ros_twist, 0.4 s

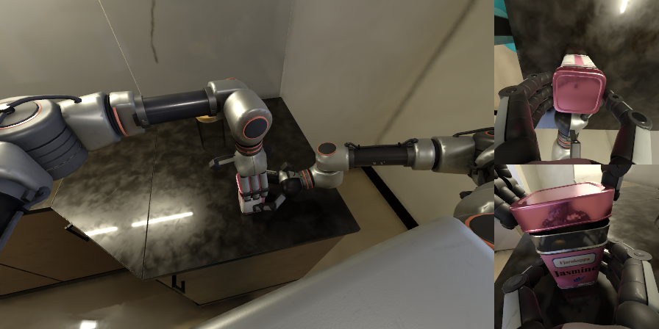R 433 -170 48, 21 93 -31, 97 -22 0, 68, tips 0 -47 145, 23 38 146, 0 39 146, -23 39 146. L 427 -151 133, 4 -5 -100, 99 -11 4, 76, tips 0 49 145, 23 -43 147, 0 -44 147, -23 -43 147. Base. Head -20 50. Camera 122 -27 600, 60 -22 -77, -35 -94 0

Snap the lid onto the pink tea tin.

right_twist: {linear: {x: 0.000, y: 0.000, z: 0.000}, angular: {x: 0.00, y: 0.00, z: 0.00}}
right_gripper: {position: 0.053}
right_thumb: {thumb_x: 0.000, thumb_y: 0.000, thumb_z: 0.000}
right_index: {index_x: 0.000, index_y: 0.000, index_z: 0.000}
right_middle: {middle_x: 0.000, middle_y: 0.000, middle_z: 0.000}
right_ring: {ring_x: 0.000, ring_y: 0.000, ring_z: 0.000}
left_twist: {linear: {x: 0.012, y: -0.014, z: -0.007}, angular: {x: 0.00, y: 0.00, z: 0.00}}
left_gripper: {position: 0.061}
left_thumb: {thumb_x: 0.000, thumb_y: 0.000, thumb_z: 0.000}
left_index: {index_x: 0.000, index_y: 0.000, index_z: 0.000}
left_middle: {middle_x: 0.000, middle_y: 0.000, middle_z: 0.000}
left_ring: {ring_x: 0.000, ring_y: 0.000, ring_z: 0.000}
cmd_vel: {linear: {x: 0.000, y: 0.000}, angular: {z: 0.000}}
head: {pan: 0.00, tilt: 0.00}
